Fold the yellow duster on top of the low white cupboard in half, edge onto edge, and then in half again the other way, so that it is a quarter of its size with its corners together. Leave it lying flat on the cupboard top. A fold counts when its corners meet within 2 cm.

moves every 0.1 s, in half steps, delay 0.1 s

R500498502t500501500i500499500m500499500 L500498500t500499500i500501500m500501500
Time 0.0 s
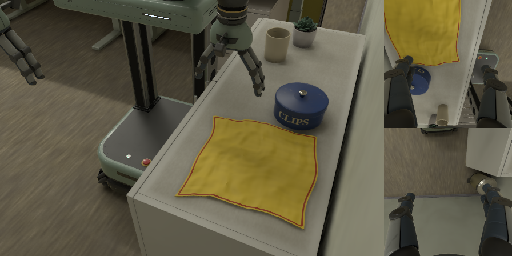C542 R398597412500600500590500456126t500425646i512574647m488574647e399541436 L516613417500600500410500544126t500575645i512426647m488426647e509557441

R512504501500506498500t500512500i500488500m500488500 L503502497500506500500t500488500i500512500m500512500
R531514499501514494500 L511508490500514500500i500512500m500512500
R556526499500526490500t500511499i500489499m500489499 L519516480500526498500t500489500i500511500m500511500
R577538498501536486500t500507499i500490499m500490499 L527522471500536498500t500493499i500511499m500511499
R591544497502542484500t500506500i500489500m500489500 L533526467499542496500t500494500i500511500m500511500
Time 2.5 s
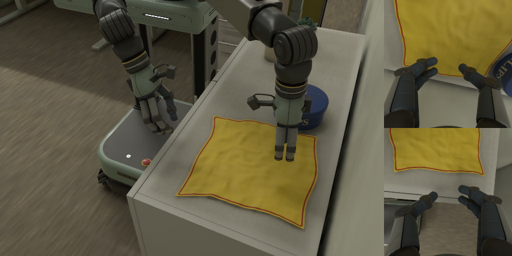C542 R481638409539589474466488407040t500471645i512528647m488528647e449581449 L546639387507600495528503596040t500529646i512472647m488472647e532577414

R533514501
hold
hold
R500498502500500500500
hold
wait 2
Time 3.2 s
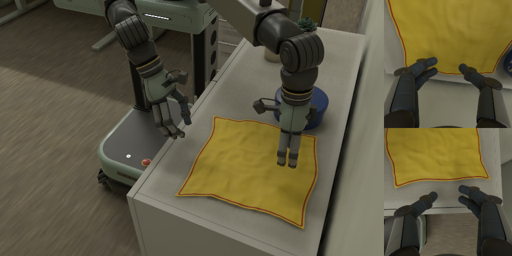C542 R487640409540587471458489410040t500471645i512528647m488528647e454585451 L548641385507600494537503593041t500530645i512472647m488472647e534579412

hold
R496496501 L498494501
L496494501
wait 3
R511508496
R525518489
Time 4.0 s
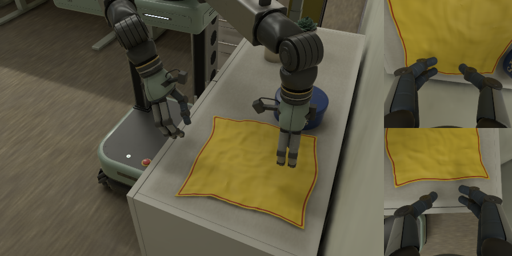C542 R487640409540587471458489410040t500471645i512528647m488528647e454585451 L547641385507600494537503593041t500530645i512472647m488472647e534579412

R543534481499500498500
R553542476
R560548473497498495500
R558548473
R546544478
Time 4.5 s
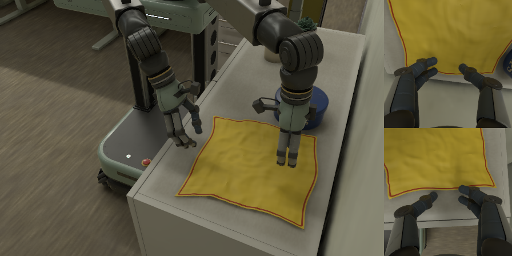C542 R495647406540587471458489410040t500471645i512528647m488528647e461591447 L547641385507600494537503593041t500530645i512472647m488472647e534579412

R530536486
R514532493
R506526499498500500500
R502516500
hold
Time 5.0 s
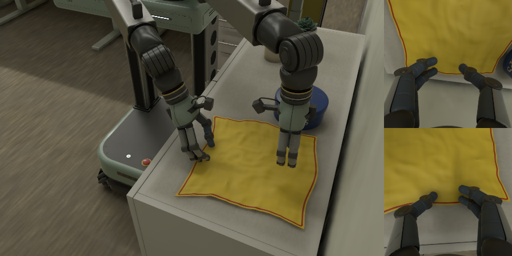C542 R502655403542586470459489410040t500471645i512528647m488528647e466598444 L547641385507600494537503593041t500530645i512472647m488472647e534579412

hold
R498508500500500500500t500498501
hold
Rt500497501
hold
R491508502501500504500
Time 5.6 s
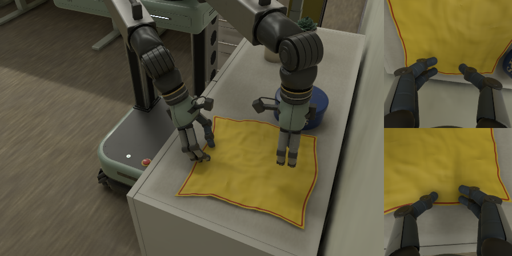C542 R502655403542586470459489410039t500472645i512528647m488528646e466599444 L547641385507600494537503593041t500530645i512472647m488472647e534579412

R480506508504498509500t500497502
R466504513509498514500t500496502
R455504518512498519500
R448504521513498522500
R446504520513496524500t500496501
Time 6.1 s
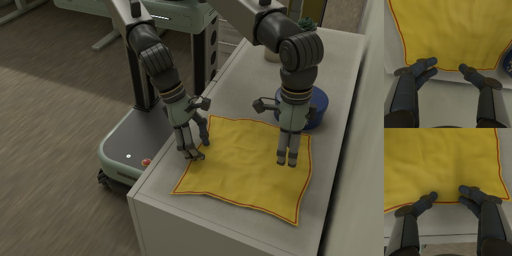C542 R498655405537590475460491409040t500471646i512528647m488528647e465597443 L547641385507600494537503593041t500530645i512472647m488472647e534579412

R446504520513496522500
R448506519511498521500
R457506517510498517500
hold
Rt500498500
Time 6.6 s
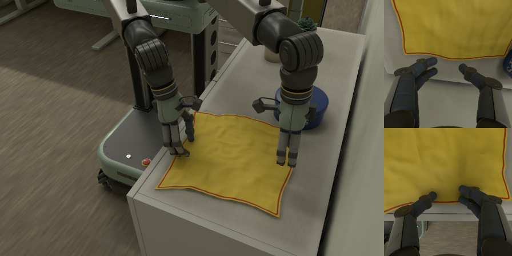C542 R489655408525595483462494408042t500469646i512528647m488528647e464594442 L547641385507600494537503593041t500530645i512472647m488472647e534579412

hold
R493504503499500504500
Rt500499500
hold
hold
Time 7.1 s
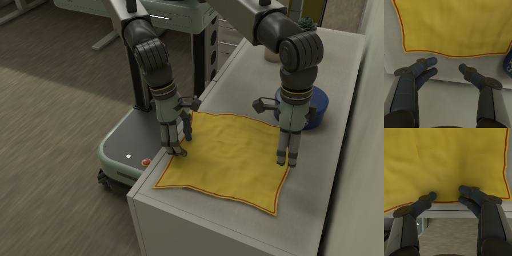C542 R488655409524596484462494408042t500469645i512528647m488528647e464593442 L547641385507600494537503593041t500530645i512472647m488472647e534579412

Rt500500501 L496512507500498500500
L495530513500496500500
L493552521500494500500
L494562525500494500500
L494558523
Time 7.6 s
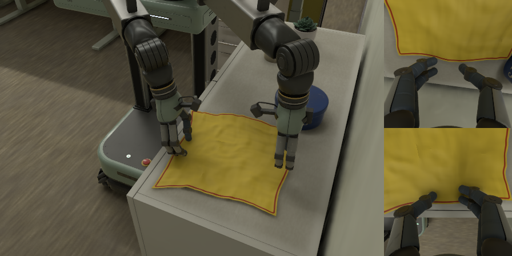C542 R488655409523596484463494408042t500470646i512528647m488528647e464593442 L547646387507600494535503593041t500530645i512472647m488472647e534582414

Rt500501500 L496546518500496498500
L496534507
L497528503
L498518501
hold
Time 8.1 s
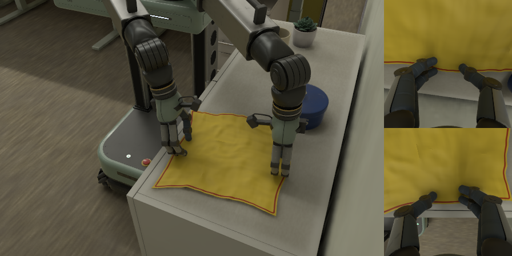C542 R488655409523596484463494407041t500470646i512528647m488528647e464593442 L546655390507600495533503594041t500530645i512472647m488472647e533591416

L498504500
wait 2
Rt500505500i500495500m500495500 Lt500496500i500505500m500506500
hold
Rt500505500i500495500m500495500 Lt500496500
Rt500506500i500495500m500495500 Lt500496500i500505500m500506500
Rt500506500i500495500m500495500 Lt500496500i500505500m500506500
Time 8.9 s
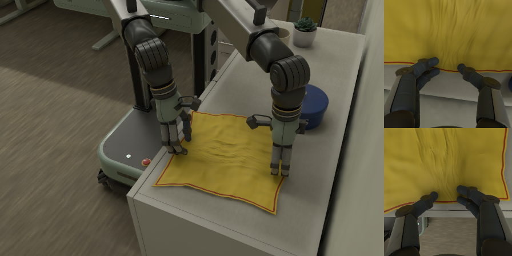C542 R488655409523596484463494407035t500472646i512524647m488524647e464593442 L546655390508600495533503594033t500527645i512475646m488477647e533591416

Ri500495500m500495500 Lt500496500
Rt500506500i500495500m500495500 Lt500496500i500504500m500506499
Rt500506500i500495500m500495500 Lt500496501i500504501m500506500
Rt500506500i500495500m500495500 Lt500496501i500504501
Rt500506500i500495500m500495500 Lt500496500i500504500m500505500
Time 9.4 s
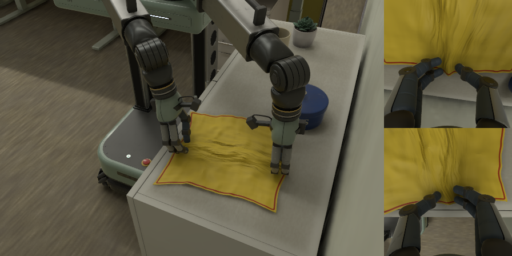C542 R487655409523596484463493407022t500479646i512517647m488519647e464593442 L546655390507600495533503594022t500521645i512480646m488485646e533591416

Rt500506500i500495500m500495500 Lt500495500i500505500m500505500
Rt500506500i500495500m500495500 Lt500495500i500505500m500505500
Rt500506500i500495500m500495500 Lt500496500i500505500m500505500
Rt500506500i500495500m500501500 Lt500496500i500504500m500505500
Rt500506499i500495500m500501500 Lt500496500i500504500m500506500
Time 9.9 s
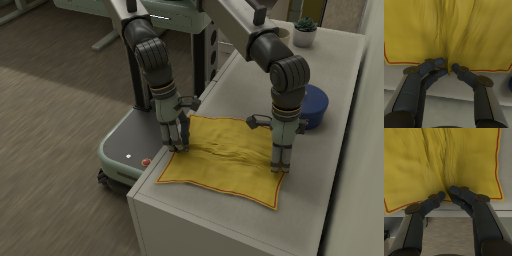C542 R487655409523596483463493407008t500488646i512510647m488514646e464593442 L546655390507600495533503594009t500515645i512486646m488491647e533591416

Rt500506499i500495500 Lt500496501i500504501m500505500
Rt500506500i500494500 Lt500496501i500504501m500506500
Ri500493499 Lt500495500i500504500
Rt500503498i500496498 Lt500499500i500506500
Rt500508496i500492496m500495499 Lt500499499
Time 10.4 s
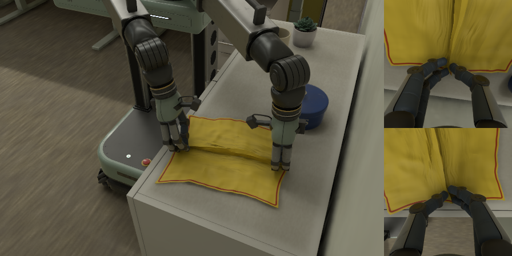C542 R487655409523596483463493407002t500492647i512508649m488515646e464593442 L546655390507600495533503594001t500511646i512490647m488496648e533591416

Rt500512494i500488495m500492498 Li500506499
Rt500514494i500487495m500490497 Lt500494498i500503499m500505498
L500506502500500500500t500490496i500505497m500508496
Rm500494498 Lt500486494i500508496m500511494
R496496501 L500498500t500486494
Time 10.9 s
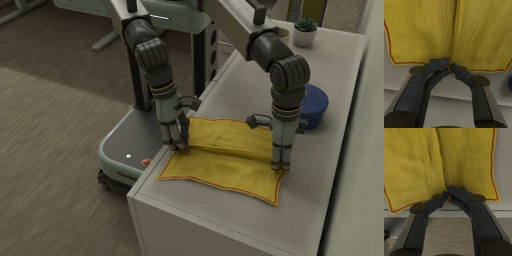C542 R488655409523596483463493407000t500494646i512507648m488510645e464593442 L546655390507600494533503594000t500511646i512493647m488498648e532591416

R494482501 L500482498
R495466505 L504466499
R498452510500502500500 L507450504500502500500
R505438522500504500500t500508496i500490496m500498499 L511436513500504500500
R512428536500506500500t500505498i500492497m500501500 L516424520500506500500
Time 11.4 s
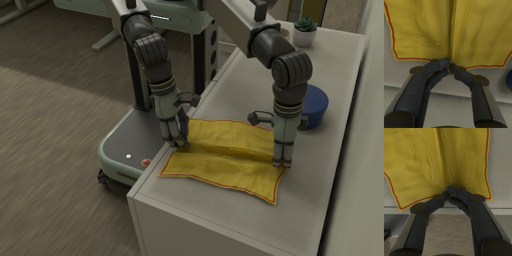C542 R487651409523596484463493408000t500495646i512506648m488509645e464590443 L547651390507600495533503594000t500510646i512495646m488497648e533588416

R518416545500508500500 L519416525500508500500
R521412552500510500500 L520412529500510500500
R525414559500512498500t500507497m500498500 L521414532500512498500
R528422566501514496500t500508496i500491496m500497499 L523420534499514496500
R533430571501516494500t500509496i500490496 L524430538501518494500
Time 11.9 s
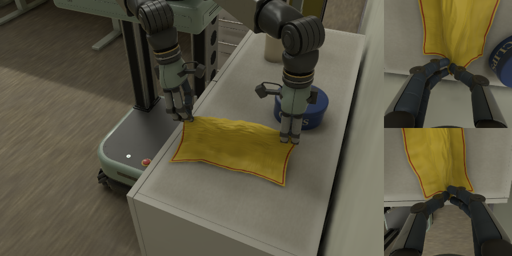C542 R491636418522596482457493410000t500495646i512506648m488510645e467577451 L550636394507600494539503592000t500510646i512495646m488497648e536575421

R539440579504518493500t500510495i500489495m500496498 L525438541500520492500
R540446581504520491500t500511495i500488495 L525444543502520490500
R542450584505522489500t500512494m500496498 L527448543500520490500
R539454579503520488500 L523452540502520490500
R533460567502518490500 L521458534502518492500
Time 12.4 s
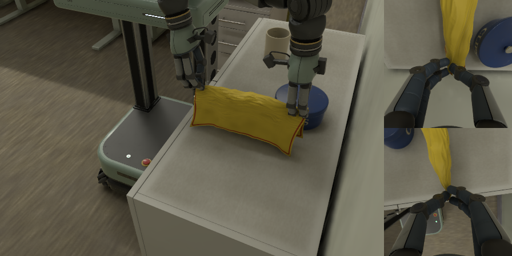C542 R499623433525595481446497416000t500495646i512506648m488509645e471567466 L555623402511599493550500587000t500510646i512495646m488497648e538565429

R523470551 L515470524502512492500
R512482529503506497500 L509480512
hold
L502496500
hold
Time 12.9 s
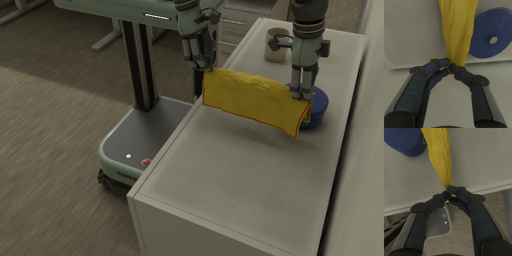C542 R504618442527594480439500420000t500495646i512506648m488509645e474563476 L558618407514599493557497582000t500510646i512495646m488497648e538561434

hold
hold
hold
hold
hold
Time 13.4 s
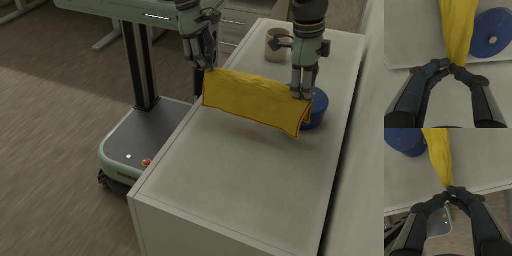C542 R505618442528594480439501420000t500495646i512506648m488509645e474563475 L558618408514599493557497582000t500510646i512495646m488497648e538561434

hold
hold
hold
hold
R488514491502502492500 L493512488499502494500
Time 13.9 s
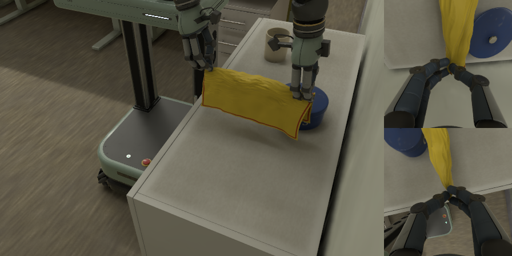C542 R505618442528594480439501420000t500495646i512506648m488509645e474563475 L558618408514599494557497582000t500510646i512495646m488497648e538561434

R479528477501502486500 L483526475499502485500
R468544462503504478500 L472542461499504479500
R460552452504502474500 L465550449500502475500
R456554444506502473500 L460554441500502475500
R451554437506502475500 L455552436499502477500
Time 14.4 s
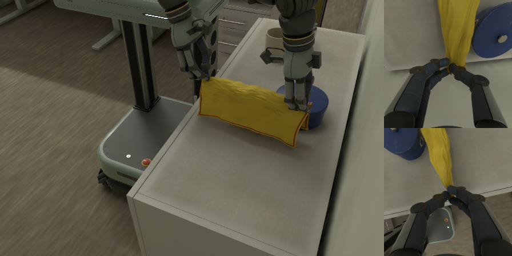C542 R502623437536591481439508421000t500495646i512506648m488509645e467569471 L555623403523597493557492582000t500510646i512495646m488497648e531566430

R450552435503502478500 L454552432501502480500
R448552434502502482500 L452552431500502482500
R450554435501502486500 L456556432499502485500
R453558438503502488500 L457558437498502489500
R455562440502502492500 L461562439500502492500
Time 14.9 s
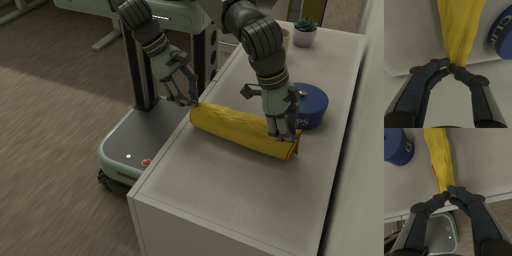C542 R493634425549586483440519422000t500495646i512507648m488509645e454581459 L547634390535593494556484581000t500510646i512495646m488497648e518577418

R456564442501502494500 L461562439499502494500
R456564444499500496500 L462562442
R459560447499500496500 L464560444499500496500
R461552450 L467554449
R463542454 L470546454
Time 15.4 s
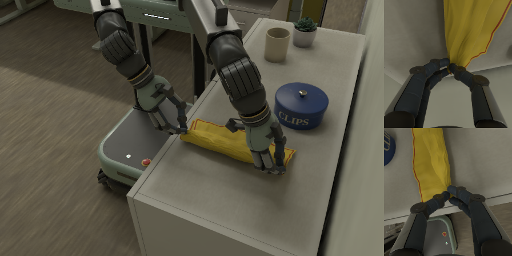C542 R486646413553583483440522423000t500495646i512507648m488509645e446592447 L539646378539592494556481581000t500510646i512495646m488497648e510588407

R466530459 L473532457
R469518464 L476518463
R479508477500500500500 L484508474498502500500
R484504488
hold
